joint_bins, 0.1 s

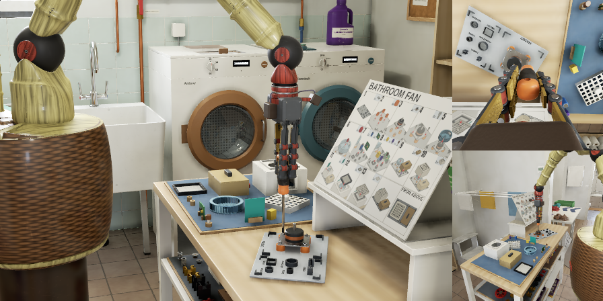R joints 54 29 30 76 0 44 144, 415 -519 196, 0 0 -100, 30 95 0, 31. Torso joints 396. Base. Camera -640 -1631 616, 60 76 -24, 78 -62 0

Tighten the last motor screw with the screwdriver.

128 128 127 128 128 130 122 41 128 128 128 128
